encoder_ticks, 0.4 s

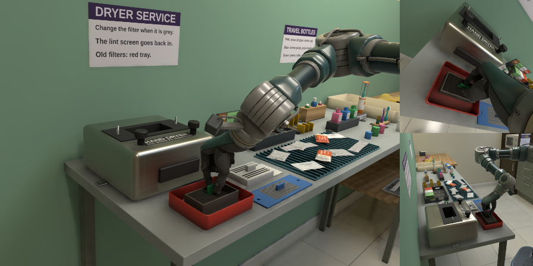R joints 90 61 -110 124 -136 87 -67, 481 -249 53, 0 0 -100, 73 -68 0, 0, tips 14 36 124, 16 57 125, 6 45 63, -10 43 56, -22 41 51. Torso joints 706. Base. Camera 404 398 372, 17 -94 -30, -98 -20 8
3076,2741,800,3458,496,3042,1291,0,14,36,124,16,57,125,6,45,63,-10,43,56,-22,41,51,706,0,0,2048

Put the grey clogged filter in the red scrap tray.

3076,2741,800,3458,496,3042,1291,26,15,17,123,15,72,125,6,43,71,-10,42,62,-21,39,57,706,0,0,2048
